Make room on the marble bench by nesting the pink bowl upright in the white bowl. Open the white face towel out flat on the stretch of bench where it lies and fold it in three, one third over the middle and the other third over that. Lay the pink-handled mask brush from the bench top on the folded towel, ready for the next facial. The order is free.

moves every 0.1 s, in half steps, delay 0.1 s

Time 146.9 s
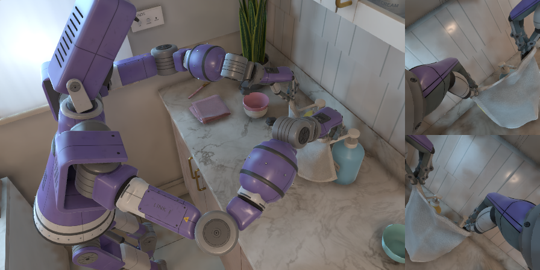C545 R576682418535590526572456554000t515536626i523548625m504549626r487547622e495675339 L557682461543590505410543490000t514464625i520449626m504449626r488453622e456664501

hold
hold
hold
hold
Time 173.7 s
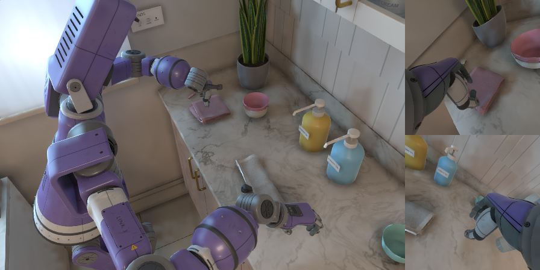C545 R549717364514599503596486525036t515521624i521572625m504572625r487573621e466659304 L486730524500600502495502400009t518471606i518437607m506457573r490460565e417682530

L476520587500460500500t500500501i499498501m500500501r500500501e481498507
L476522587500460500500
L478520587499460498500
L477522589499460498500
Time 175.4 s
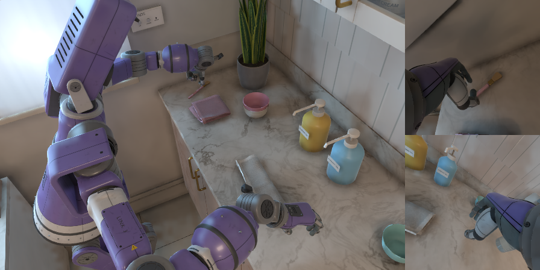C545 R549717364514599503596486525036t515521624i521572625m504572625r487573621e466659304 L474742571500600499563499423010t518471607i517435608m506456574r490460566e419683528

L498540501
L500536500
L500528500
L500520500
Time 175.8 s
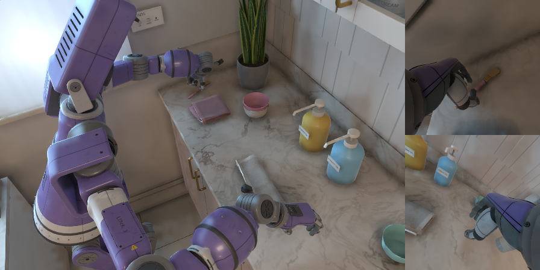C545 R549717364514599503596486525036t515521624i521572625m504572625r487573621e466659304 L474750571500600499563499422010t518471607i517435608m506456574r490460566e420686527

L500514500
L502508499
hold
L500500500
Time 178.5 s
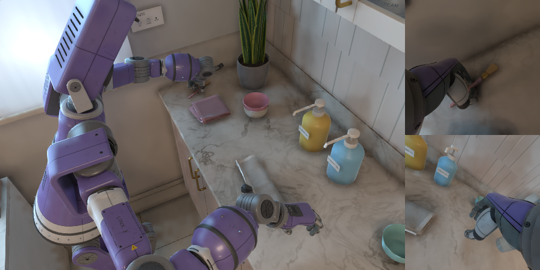C545 R549717364514599503596486525036t515521624i521572625m504572625r487573621e466659304 L474753571500600500563500422001t517466607i518443608m506457574r490460566e421687526

hold
Lt500496498i500504498m500500497r500500497
L500502500i500504499m500500497r500500497
Lm500500497r500500497
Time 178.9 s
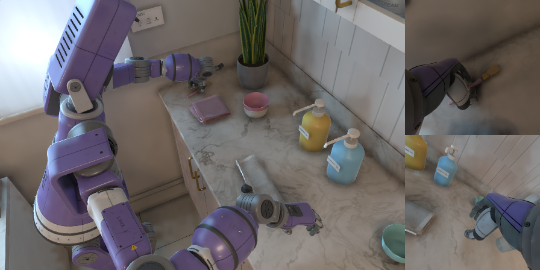C545 R549717364514599503596486525036t515521624i521572625m504572625r487573621e466659304 L474754571500600500563500422000t517465606i519444607m506456570r490459562e421687526

L500504500m500500497r500500497
Lm500500497r500500497
Lm500500497r500499498
hold
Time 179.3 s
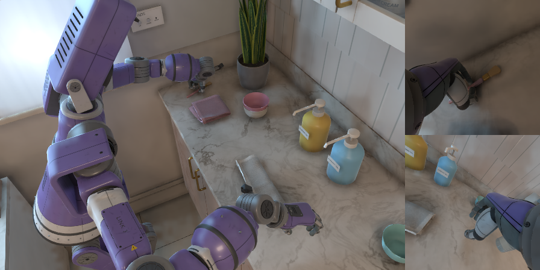C545 R548717364514599503596486525036t515521624i521572625m504572625r487573621e466659304 L474754571500600500563500423000t517465606i519444607m507456566r490459558e421687526

Lt501497499m500499498r500499499
hold
L500500500
L500498500500500500500
L500496500
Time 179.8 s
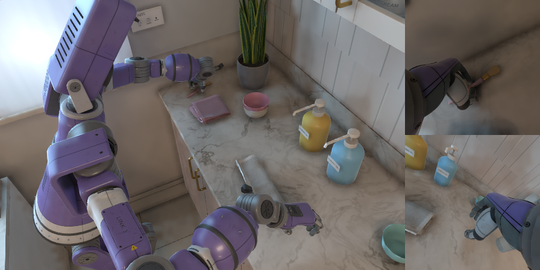C545 R549717364514599503596486525036t515521624i521572625m504572625r487573621e466659304 L474754571500600500563500422001t518465606i519444607m507455565r490458558e421687526

L500492500
L500488500501498502500
L502478499
L502470499
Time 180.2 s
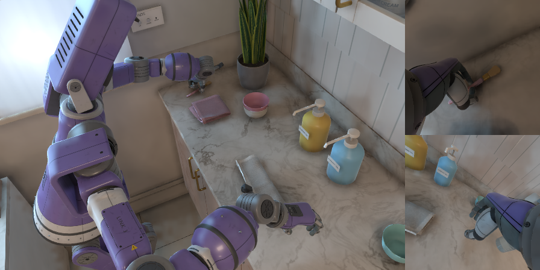C545 R549717364514599503596485525036t515521624i521572625m504572625r487573621e466659304 L474752571500600500564500423001t518465606i519444608m507455565r490458558e421686526

L500460500
L500456500
L500458500
L500470500500500500500
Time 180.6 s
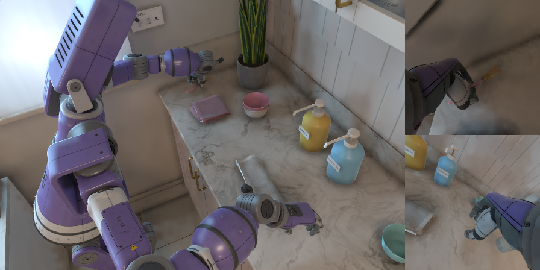C545 R549717364514599503596485525036t515521624i521572625m504572625r487573621e466659304 L474744571500600500564501423001t518465606i519444608m507455565r490458558e419683528

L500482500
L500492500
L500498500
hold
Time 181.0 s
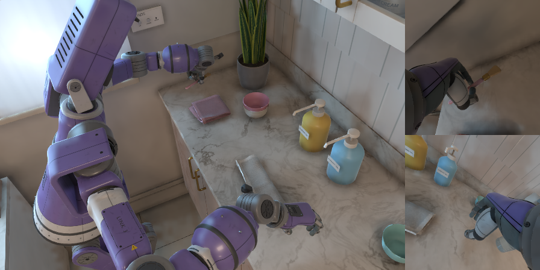C545 R549717364514599503596486525036t515521624i521572625m504572625r487573621e466659304 L474740571500600500564500423001t518465606i519444608m507455565r490458558e419682529

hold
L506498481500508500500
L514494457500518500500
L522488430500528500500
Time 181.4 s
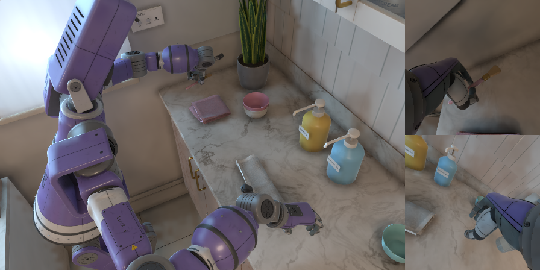C545 R549717364514599503596486525036t515521624i521572625m504572625r487573621e466659304 L475740567500600500559501419000t518465606i519445607m507455565r490458558e417683529

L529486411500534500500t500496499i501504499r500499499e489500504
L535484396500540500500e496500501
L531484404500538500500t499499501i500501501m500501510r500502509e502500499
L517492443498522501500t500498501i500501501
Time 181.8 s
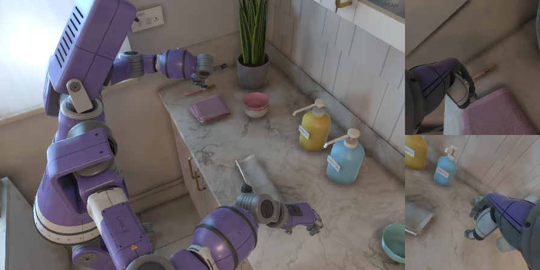C545 R549717364514599503596486525036t515521624i521572625m504572625r487573621e466659304 L481736548500600501536501407000t518462605i520448607m507456567r490458559e416683529

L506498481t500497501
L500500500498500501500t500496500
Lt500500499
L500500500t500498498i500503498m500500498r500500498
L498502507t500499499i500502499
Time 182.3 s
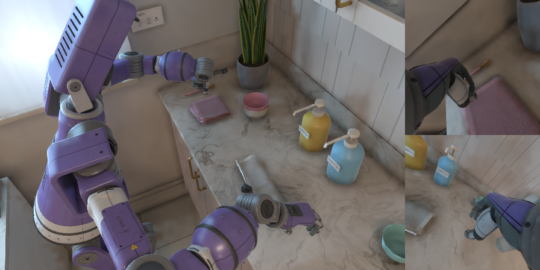C545 R549717364514599503596486525036t515521624i521572625m504572625r487573621e466659304 L482736545500600500533501406000t517460606i519448608m507456574r490460566e416683529

L494504525t500503501i499496500m500500499r500500499
L487506547500498500500t500509502i499489500m500500501r500500501
L481506564500496500500t500510501i498487500
L479508571500496500500i499491500r500500501
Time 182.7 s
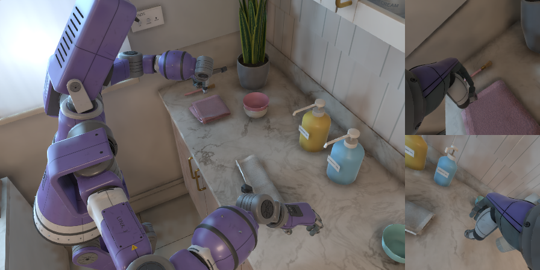C545 R549717364514599503596486525036t515521624i521572625m504572625r487573621e466659304 L480737552500600500534500406002t517466607i518441608m507456573r490460565e414683530

L479508576500496500500t500503499
L480514569499496498500
L484526557
L488540538502498499500
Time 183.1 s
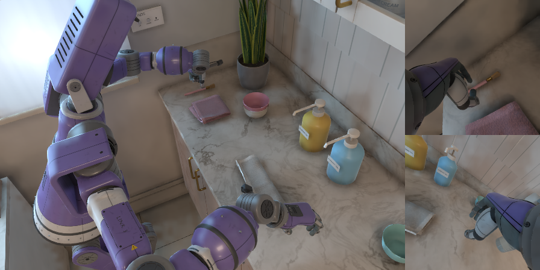C545 R549717364514599503596486525036t515521624i521572625m504572625r487573621e466659304 L476739566500600499537499407010t517470606i518435608m507456574r490460566e411682531

L493548522
L497548510e506510494
L499538504
L501528502
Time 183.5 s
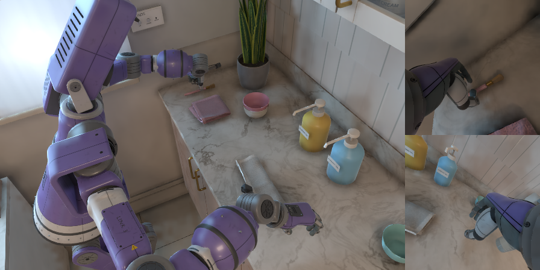C545 R549717364514599503596486525036t515521624i521572625m504572625r487573621e466658304 L475749570500600500537500407010t517470606i518435608m507456574r490460566e412685530

L500524500
L500518500
L499512498
L499506498
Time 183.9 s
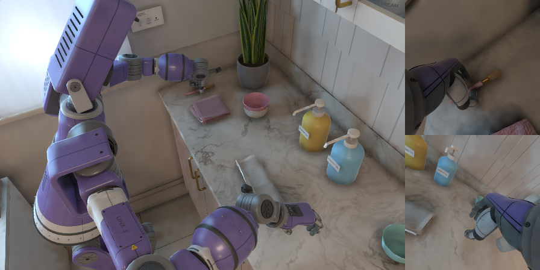C545 R549717364514599503596486525036t515521624i521572625m504572625r487573621e466658304 L475753570500600500538500407010t517470606i518435608m507456574r490460566e413686529

L500502500
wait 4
L500502500
hold
hold
hold
Lt500495500i500504501
L500502500
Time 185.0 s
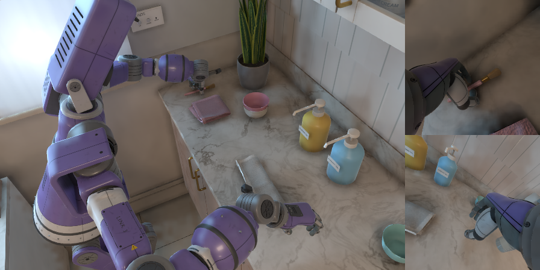C545 R549717364514599503596486525036t515521624i521572625m504572625r487573621e466658304 L475754570500600501538501407008t517470606i518436607m507456574r490460566e413686529

Li500505500
Li500505500
Lt500499500i500505500
Lt500499500i500504500
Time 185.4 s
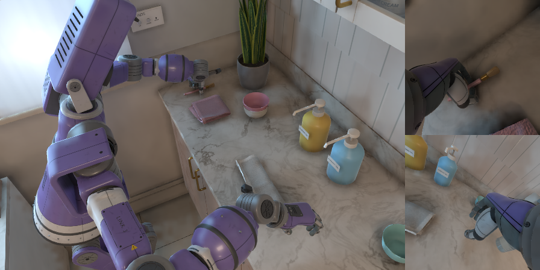C545 R549717364514599503596486525036t515521624i521572625m504572625r487573621e466658304 L475754571500600501538501407002t517465606i518441607m507456574r490460566e413686529

Li500500501
Lt500500499i500501499
Lt501497498i501503498m500500497r500500497
Li501504498
Li501504499m500500497r500500497
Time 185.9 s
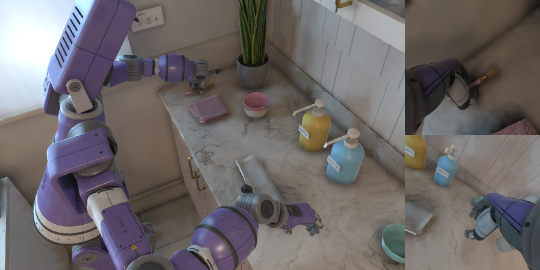C545 R549717364514599503596486525036t515521624i521572625m504572625r487573621e466658304 L475754570500600501538501407000t518465606i519443607m507456572r490460564e413687529

Lt500497499m500500497r500500497
Lt500496499m500500497
Li500504499m500500497r500500497
Lm500500497r500499497
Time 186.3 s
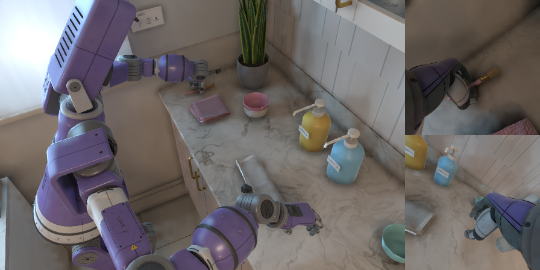C545 R549717364514599503596486525036t515521624i521572625m504572625r487573621e466658304 L475754570500600501538501407000t518465606i519444607m507456568r490460561e413686529

L500500500m500500497
L500496500
L500492500m500499497r500499498
L500486500
